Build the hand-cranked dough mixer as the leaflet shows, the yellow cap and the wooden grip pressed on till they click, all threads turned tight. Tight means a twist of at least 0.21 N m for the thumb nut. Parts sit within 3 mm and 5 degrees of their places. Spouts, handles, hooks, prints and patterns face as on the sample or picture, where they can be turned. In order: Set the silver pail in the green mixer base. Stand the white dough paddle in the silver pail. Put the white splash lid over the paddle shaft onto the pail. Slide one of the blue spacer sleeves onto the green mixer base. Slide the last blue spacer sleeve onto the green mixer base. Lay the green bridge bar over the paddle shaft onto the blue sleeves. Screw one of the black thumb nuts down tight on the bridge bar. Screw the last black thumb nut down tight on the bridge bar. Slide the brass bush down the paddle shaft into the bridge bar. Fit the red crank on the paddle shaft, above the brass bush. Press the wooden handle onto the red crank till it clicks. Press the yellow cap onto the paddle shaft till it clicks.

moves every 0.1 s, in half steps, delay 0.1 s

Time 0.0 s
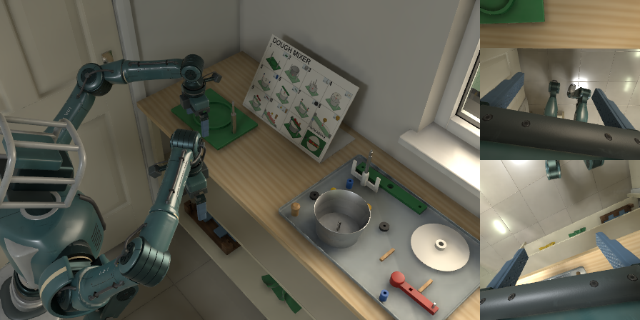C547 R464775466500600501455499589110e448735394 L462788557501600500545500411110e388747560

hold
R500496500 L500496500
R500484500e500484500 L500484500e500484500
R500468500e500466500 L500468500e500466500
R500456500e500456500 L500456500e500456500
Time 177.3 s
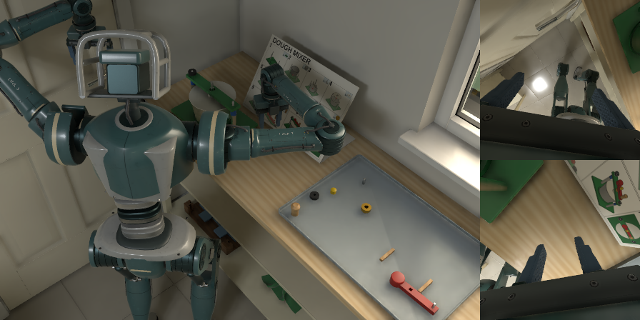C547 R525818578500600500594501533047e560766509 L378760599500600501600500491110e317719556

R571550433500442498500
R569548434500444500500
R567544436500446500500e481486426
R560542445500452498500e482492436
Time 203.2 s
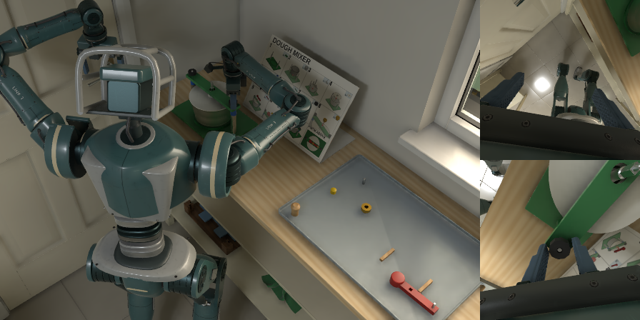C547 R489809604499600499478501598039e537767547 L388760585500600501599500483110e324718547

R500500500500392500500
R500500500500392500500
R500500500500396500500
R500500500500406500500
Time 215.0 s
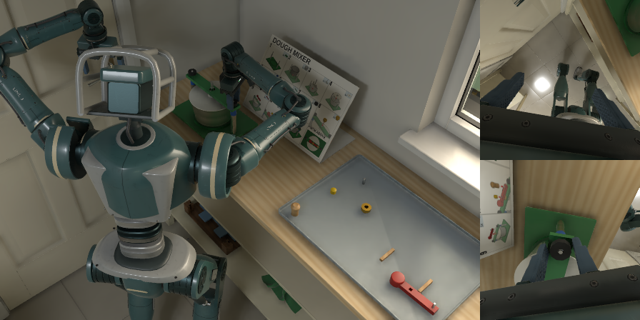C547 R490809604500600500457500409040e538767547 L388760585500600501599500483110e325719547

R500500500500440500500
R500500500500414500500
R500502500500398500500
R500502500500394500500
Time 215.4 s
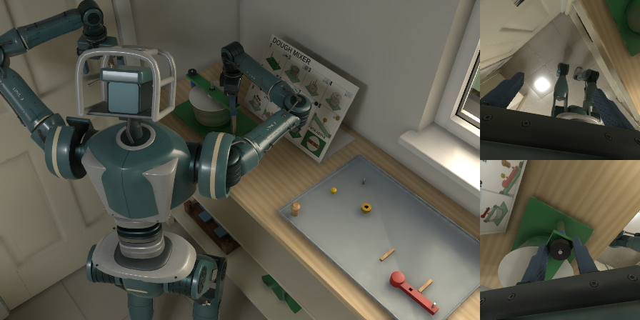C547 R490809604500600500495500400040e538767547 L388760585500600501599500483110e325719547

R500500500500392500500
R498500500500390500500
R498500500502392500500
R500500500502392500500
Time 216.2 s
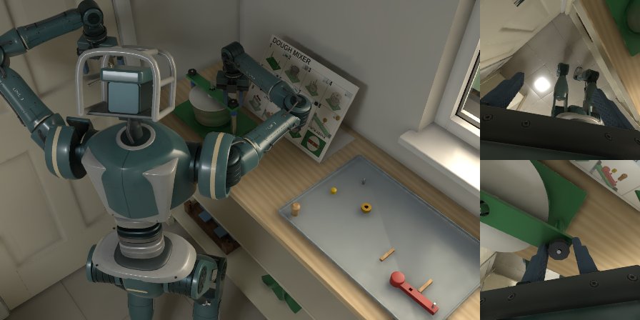C547 R489809604500600500600500507040e537767547 L388760585500600501599500483110e325719547

R500500500500390500500
R500500500500392500500e502494498
R500500500500392500500
R500500500500392500500
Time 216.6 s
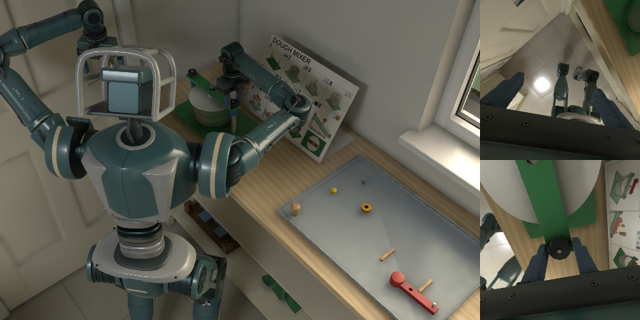C547 R489809604500600500563500577040e537766547 L388760585500600501599500483110e324718547

R500502500500392500500
R500498500500392500500
R500498500500390500500
R500500500500392500500
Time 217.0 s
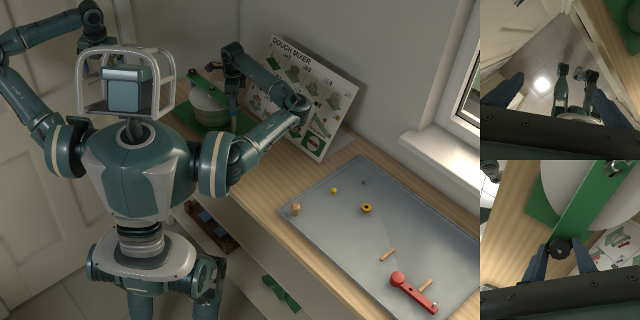C547 R489809604500600500488500599040e537767547 L388760585500600501599500483110e324718547

R500500500500392500500
R500500500500390500500
R500500500500394500500
R500500500500400500500
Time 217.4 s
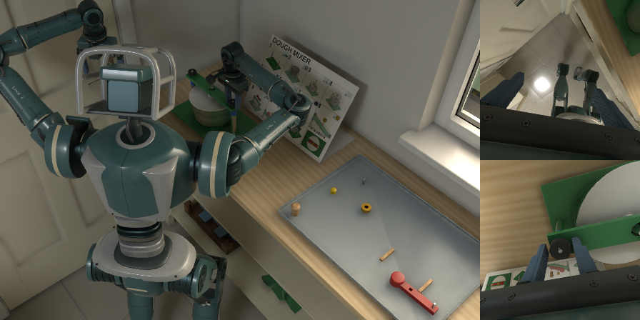C547 R489809604500600500427500568040e537767547 L388760585500600501599500483110e324718547

R500500500500412500500
R500500500500444500500
hold
R500500500500496500500
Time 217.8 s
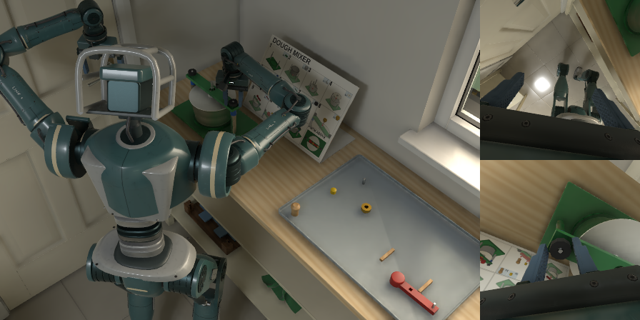C547 R489809604500600500401500512040e537767547 L388760585500600501599500483110e324718547

R500500500500500500461
hold
hold
R502500500
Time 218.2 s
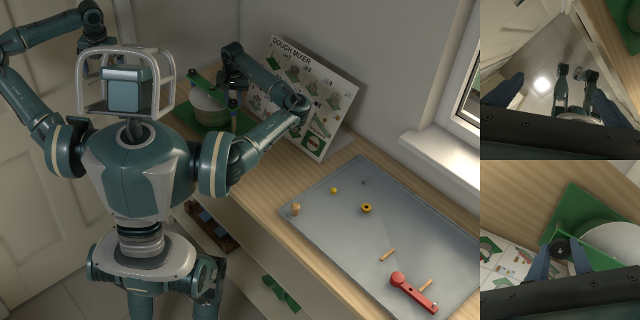C547 R489809604500600500401500512031e537767547 L388760585501600501599500483110e324718547

R502500500500502500500
R502500500500528500500
R502500500500560500500
R502500500500586500500
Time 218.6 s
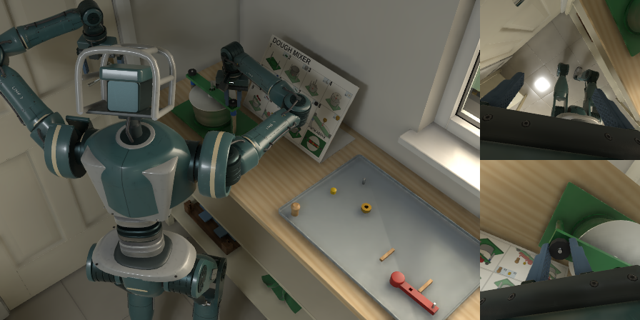C547 R489809604500600500403500526030e537767547 L388760585501600501599500483110e324718547

R502500500500600500500
R502502500500608500500e504492498
R502502500500610500500
R502502500500610500500
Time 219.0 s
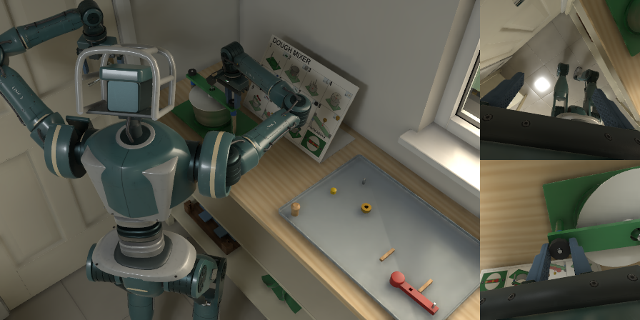C547 R489809604500600500437500578030e538766547 L388760585501600501599500483110e324718547

R502502500500610500500
R502502500500610500500
R502502500500608500500
R502502500500608500500
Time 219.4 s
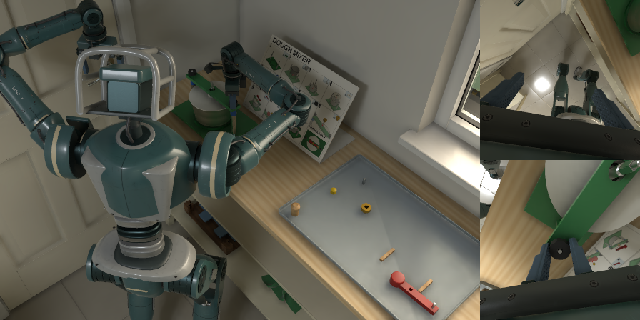C547 R489809604500600500523500597030e538766547 L388760585501600501599500483110e324718547

R502502500500608500500
R502502500500610500500
R502502500500610502500
R502502500500608502500
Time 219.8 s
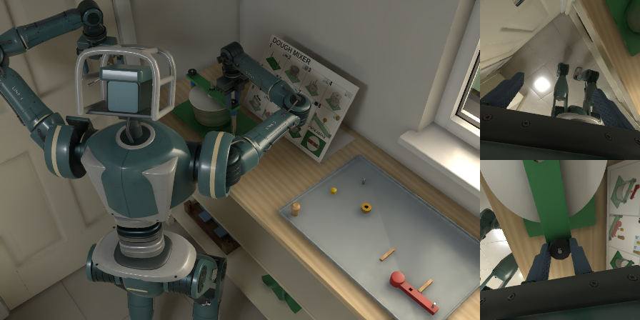C547 R489809604500600500580500560030e537767547 L388760585501600501599500483110e324718547

R502502500500608500500
R502502500498610500500
R502502500498608500500
R502502500500600500500
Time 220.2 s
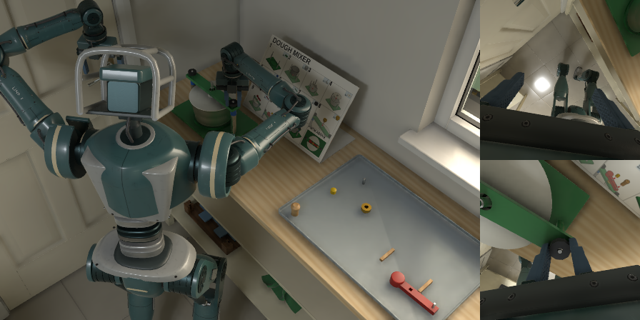C547 R489810604500600500597500475030e537767547 L388760585501600501599500483110e324718547

R502502500500588500500
R502502500500570500500
R502502500500550500500
R502502500500538500500e504492498
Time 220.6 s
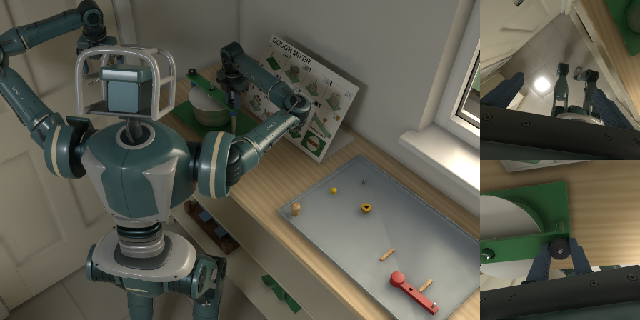C547 R489810604500600500570500428030e537768547 L388760585501600501599500483110e324718547

R502502500500536500500
R502502500500538500500
R502502500500536500500
R502502500500536500500
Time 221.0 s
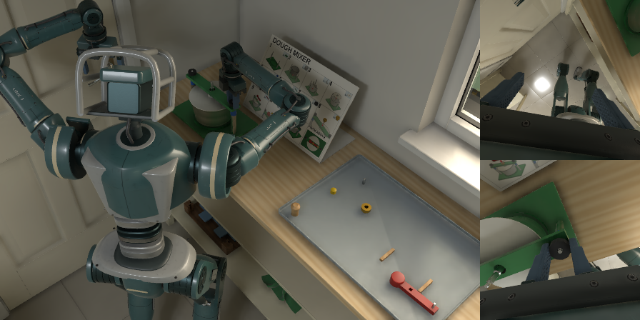C547 R489810604500600500544500410030e537767547 L388760585501600501599500483110e324719547

R502502500500538502500
R502502500500538502500
R502502500500538500500
R502502500500536500500
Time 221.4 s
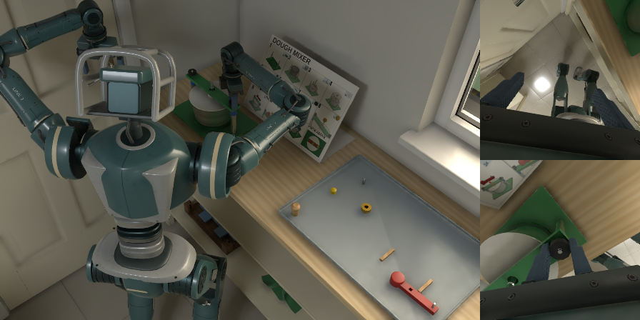C547 R489810604500600500518500402030e538767547 L388760585501600501599500483110e325719547

R500502500500536500500
R500502500500536500500
R500502500500538500500
R500502500500530500500
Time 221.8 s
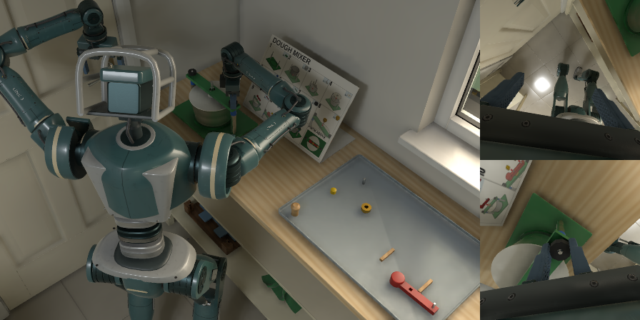C547 R490810604500600500491500400029e538767547 L388760585500600501599500483110e325719547

R500500500500498500500
hold
hold
R500500500500496500500
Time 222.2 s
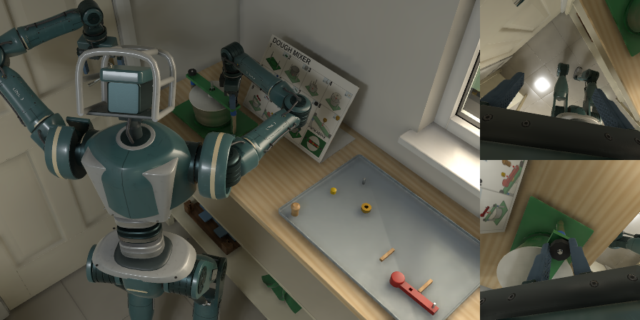C547 R490810604500600500488500401029e538767547 L388760585500600501599500483110e325719547

hold
hold
R500500500500500500500
R500500500500504500500
hold
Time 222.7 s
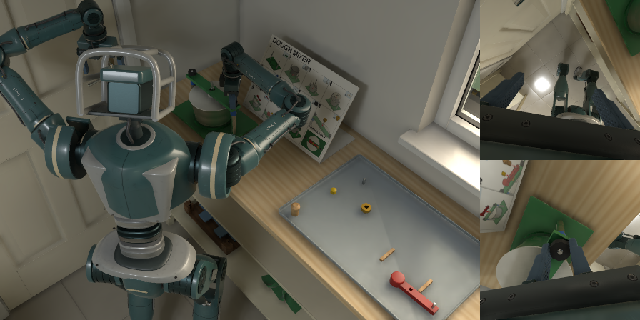C547 R490810604500600500488500401029e538767547 L388760585500600501599500483110e325719547

R500500500500504500500
hold
hold
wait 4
R502500498500514500500
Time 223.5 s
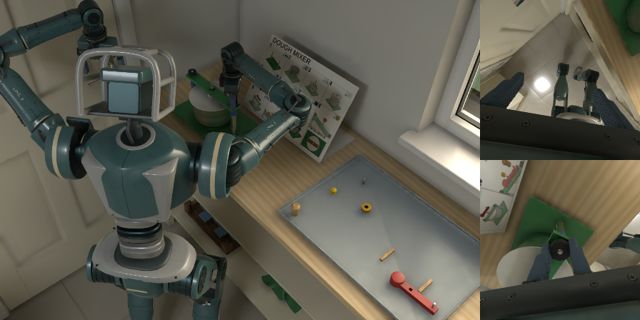C547 R490810603500600500487500401029e537767547 L388760585500600501599500483110e325719547

R502500498500522500500
R502500500500518500500
hold
hold
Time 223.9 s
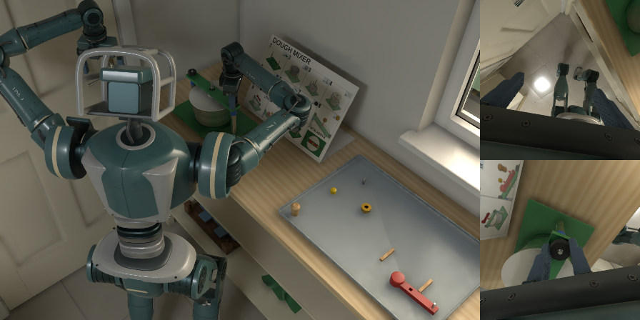C547 R490810603500600500478500402029e538767547 L388760585501600501599500483110e324719547

hold
R502500500500502500514
hold
hold
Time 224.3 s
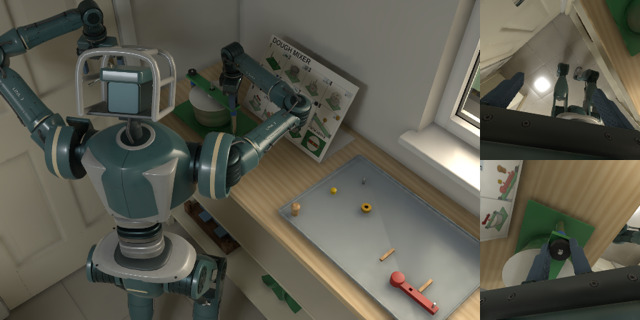C547 R490810603500600500477500403035e538767547 L388760585501600501599500483110e324719547

hold
hold
hold
R500480498
R500462498
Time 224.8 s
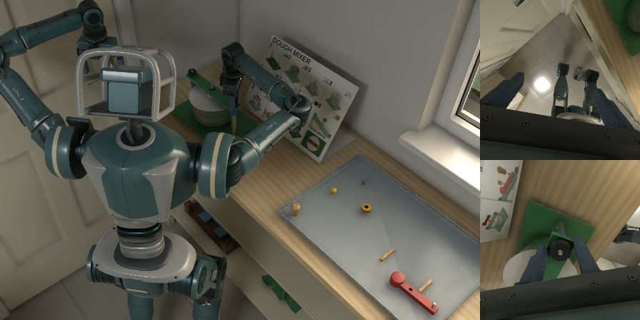C547 R490808603500600500477500403043e538767547 L388760585500600501599500483110e325719547

R507458493
R518468484
R535484472
R550500460500498500500
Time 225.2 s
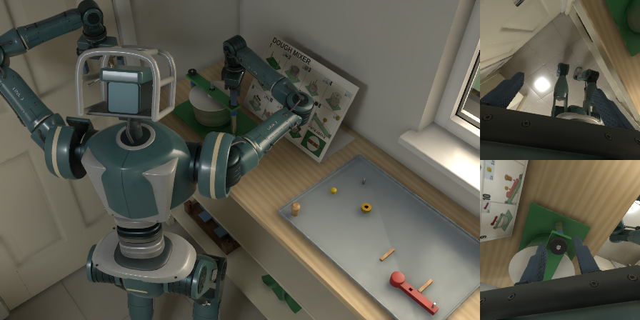C547 R494801600500600500477500403043e541764544 L388760585501600501599500483110e325719547

R562512446500496500500
R571520437500496500505
R575524435
R577524435498496500500
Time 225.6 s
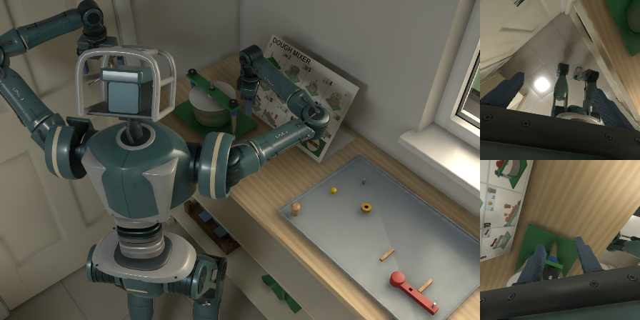C547 R509805588500600500479500402048e552767529 L388760585501600501599500483110e324719547

R577524433
R577526433500496500500
R579526432500496500500
R579524432500496500500
